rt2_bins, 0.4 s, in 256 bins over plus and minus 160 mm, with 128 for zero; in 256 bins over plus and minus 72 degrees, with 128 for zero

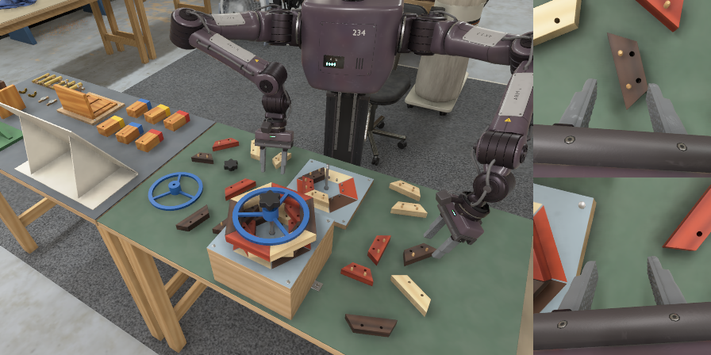R 399 -166 57, 40 3 -91, 6 -100 0, 52. L 586 298 56, 12 -38 -91, -95 -30 0, 52. Base. Camera 1276 117 822, -71 -25 -65, -28 96 -5

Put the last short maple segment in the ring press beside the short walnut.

0 128 128 128 128 128 128 135 128 129 128 128 128 128 136 128 188 104
